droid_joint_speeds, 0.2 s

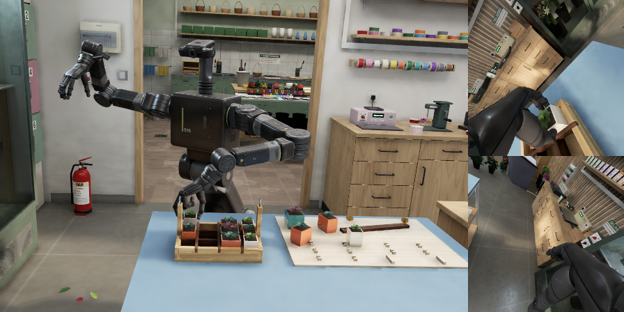R joints 123 87 -70 110 -85 103 -157, 326 -438 409, 0 0 -100, 100 0 0, 96, tips 15 -12 123, 21 106 124, 4 106 125, -13 107 122, -28 104 102. L joints 76 63 -85 102 87 -45 -28, 495 256 84, 17 10 -98, -50 86 0, 40, tips 15 -19 124, 24 -74 126, 6 -74 125, -10 -42 58, -21 -41 52. Torso joints 325. Base. Camera 1631 989 657, -86 -44 -26, -46 88 5

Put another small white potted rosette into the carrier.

[0.00, 0.00, 0.00, 0.00, 0.00, 0.00, 0.00, 0.00, 0.000, 0.000, 0.000, 0.000, 0.000, 0.000, 0.000, 0.000, 0.000, 0.000, 0.000, 0.000, 0.000, 0.000, 0.000, -0.05, -0.02, -0.01, -0.02, -0.03, 0.05, -0.01, 0.74, 0.000, 0.000, 0.000, 0.000, 0.000, 0.000, 0.000, 0.000, 0.000, 0.000, 0.000, 0.000, 0.000, 0.000, 0.000, 0.000, 0.000, 0.000, 0.00]
